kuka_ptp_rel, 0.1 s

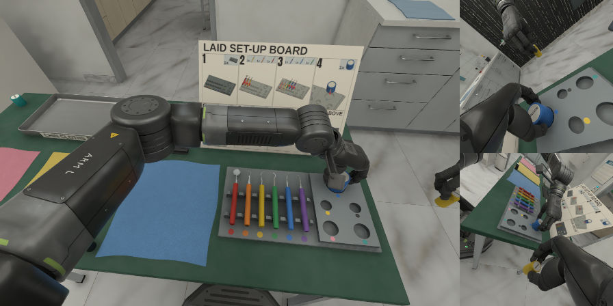R joints 42 95 -45 98 129 -70 -74, 349 -448 103, 0 0 -100, 34 94 0, 17, tips 15 29 124, 23 60 125, 6 61 125, -10 43 56, -22 42 51. L joints 82 -4 -92 81 73 -44 6, 404 -245 48, 6 -11 -99, -15 98 -11, 39, tips 16 -18 125, 24 -71 125, 6 -72 125, -10 -43 56, -22 -42 51. Torso joints 282. Base. Head 6 49. Camera 93 4 516, 62 7 -78, 10 -100 -1

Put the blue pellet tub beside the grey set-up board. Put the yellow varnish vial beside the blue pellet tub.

R: GRIP(2.0)
L: PTP_REL {A1 0.04, A2 -0.05, A3 -0.28, A4 0.24, A5 -0.78, A6 0.08, A7 0.55}
L: GRIP(24.0)
